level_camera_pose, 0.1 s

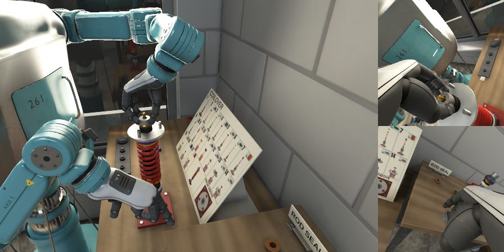R -95 409 328, 2 99 14, 99 0 -16, 72, tips 15 -12 123, 16 105 124, 6 44 74. L -111 295 533, 0 100 0, 95 0 -30, 19, tips 16 -29 124, 23 -63 125, 5 -62 125. Base. Camera 1329, 0 51 86, 100 0 0
R476602332502599514599500484072t500500500i500500500m500500500 L472574383500600500595500470019t500500500i500500500m500500500 B500500500

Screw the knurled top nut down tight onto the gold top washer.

L472574383500600500595500470024t500503500i500497500m500497500
